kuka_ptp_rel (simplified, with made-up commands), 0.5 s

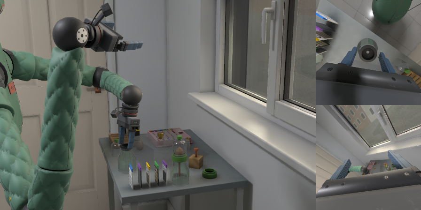R joints 25 47 41 131 -82 81 24, 524 -490 616, 77 64 -7, 55 -71 -43, 110. L joints 74 28 -87 114 -95 89 -74, 591 -51 124, -17 -6 -98, -34 94 0, 65. Torso joints 709. Base. Camera 312 -1685 709, 24 94 -25, 97 -26 -2

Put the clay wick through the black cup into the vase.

L: PTP_REL {A1 1.67, A2 -0.59, A3 2.35, A4 -3.57, A5 2.48, A6 0.66, A7 -0.24}
